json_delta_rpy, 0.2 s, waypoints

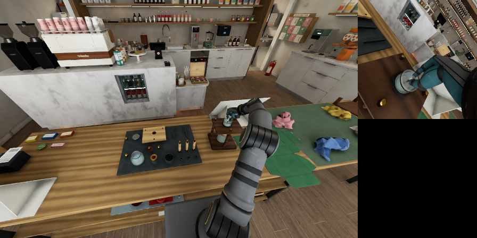R 574 -280 1038, 5 1 -100, 98 20 5, 3, tips 13 28 104, 13 48 106, 5 38 52. Base. Head -9 41. Camera 23 145 1571, 74 -11 -66, -15 -99 0

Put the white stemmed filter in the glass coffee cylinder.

{"arm": {"position": {"x": -0.1, "y": 0.0, "z": -7.3}, "grip": 0.00, "thumb": {"thumb_x": 0.4, "thumb_y": 7.6, "thumb_z": -2.1}, "index": {"index_x": 1.0, "index_y": -9.4, "index_z": -3.0}}, "base": {"forward": 0.0, "left": 0.2, "turn_left": 0.0}, "head": {"pan": 0.1, "tilt": 0.0}}
